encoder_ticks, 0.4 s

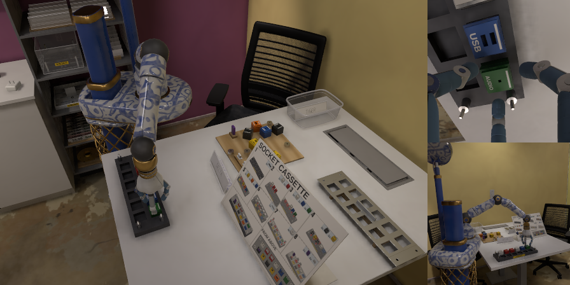R joints 60 58 -21 76 24 50 -76, 227 -535 70, 0 1 -100, 98 -19 -1, 54, tips 0 -35 147, 31 18 146, -30 17 146. Torso joints 524. Base. Camera 578 -1228 962, -15 75 -64, 98 18 -2
2729,2709,1804,2917,2316,2622,1183,54,0,-35,147,31,18,146,-30,17,146,524,0,0,2048

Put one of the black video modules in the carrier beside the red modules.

2635,2578,1819,3099,2284,2565,1166,54,0,-35,147,31,18,146,-30,17,146,524,0,0,2048
